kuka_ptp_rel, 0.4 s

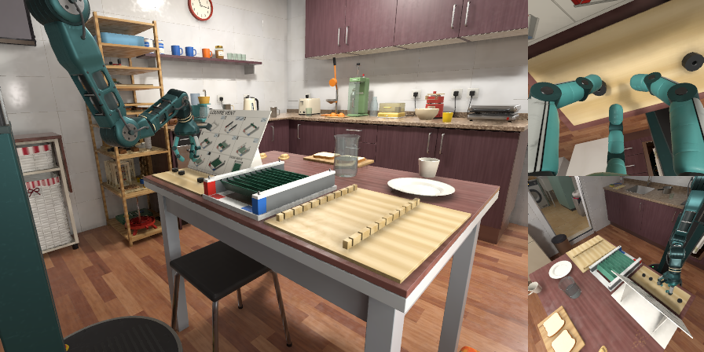R joints -21 14 104 15 -81 160, 466 178 86, -1 0 -100, -72 -70 1, 39, tips 0 -28 152, 24 14 153, -24 14 153. Torso joints 695. Base. Camera -55 -935 322, 61 75 -26, 77 -64 -2

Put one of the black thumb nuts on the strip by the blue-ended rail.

PTP_REL {A1 -10.74, A2 3.58, A3 -9.95, A4 0.46, A5 6.15, A6 -2.36}
GRIP(39.1)
